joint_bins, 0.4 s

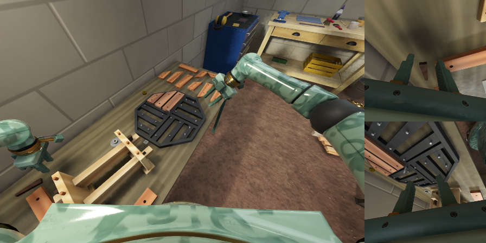R joints 75 30 -72 67 126 -86 109, 569 -116 202, -1 57 -82, -82 -48 -32, 40. L joints 74 91 -103 100 98 -82 -29, 274 578 92, -17 19 -97, -92 -39 8, 41. Torso joints 408. Base. Camera 118 2 617, 61 2 -80, 3 -100 0

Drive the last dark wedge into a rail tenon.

128 128 128 128 128 128 128 93 111 137 120 97 118 150 136 96 128 128 128 128
